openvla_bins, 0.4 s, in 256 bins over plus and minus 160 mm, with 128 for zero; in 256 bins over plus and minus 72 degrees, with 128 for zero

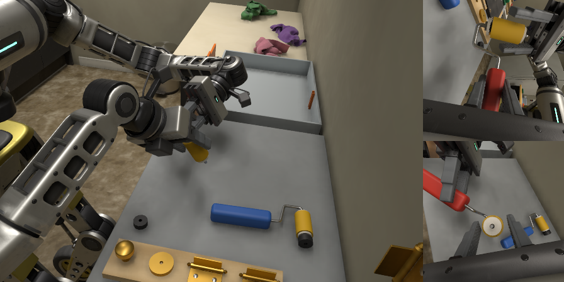R -36 7 642, 51 30 80, 86 -11 -50, 48. L -67 -24 725, -58 70 -43, -43 -70 -57, 28. Base. Camera 1395, 7 -79 -60

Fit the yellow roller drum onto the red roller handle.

114 110 111 125 125 127 120 128 128 128 128 128 128 1 128 128 128
